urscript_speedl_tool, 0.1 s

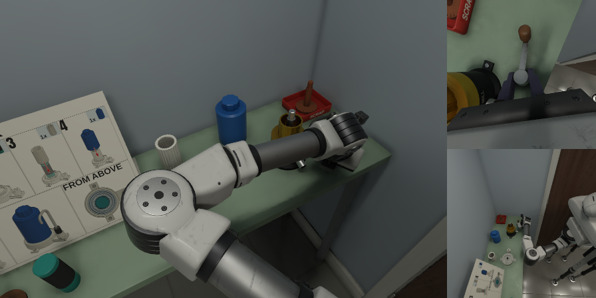R 235 576 473, 17 88 44, 85 9 -52, 27. Camera 601, -5 73 68, 100 7 0

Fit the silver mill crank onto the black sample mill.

speedl(in_tool([0.087, -0.053, -0.172, -0.09, 0.07, 0.04]), a=5)
rq_move(255)
